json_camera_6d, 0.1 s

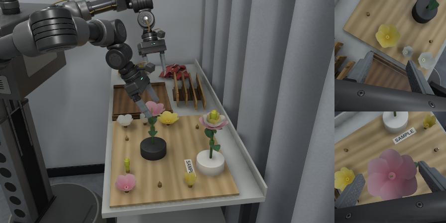R -53 -18 1109, 50 79 36, -19 50 -84, 100. L -46 -176 1336, 20 98 10, -90 22 -36, 62. Camera 766, -1 -86 -51
{"right": {"position": [-0.053, -0.018, 1.109], "rotation": [0.846, -0.352, -0.400, -0.190, 0.503, -0.843], "gripper": 0.100}, "left": {"position": [-0.046, -0.176, 1.336], "rotation": [0.378, 0.019, -0.926, -0.905, 0.219, -0.365], "gripper": 0.062}}

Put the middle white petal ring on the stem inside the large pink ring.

{"right": {"position": [-0.059, -0.044, 1.101], "rotation": [0.850, -0.363, -0.381, -0.164, 0.505, -0.847], "gripper": 0.097}, "left": {"position": [-0.046, -0.176, 1.336], "rotation": [0.377, 0.018, -0.926, -0.905, 0.219, -0.364], "gripper": 0.062}}
